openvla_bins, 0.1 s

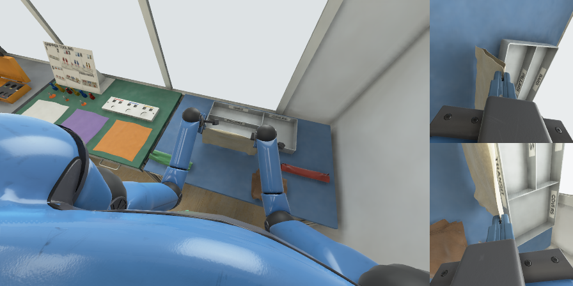R 225 -12 842, 13 10 99, 26 -96 6, 3. L -65 -88 887, 13 9 99, 26 -96 6, 3. Base. Camera 897, 0 -51 -86

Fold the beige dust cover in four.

129 126 129 129 128 128 3 129 126 129 129 129 128 0 128 128 128
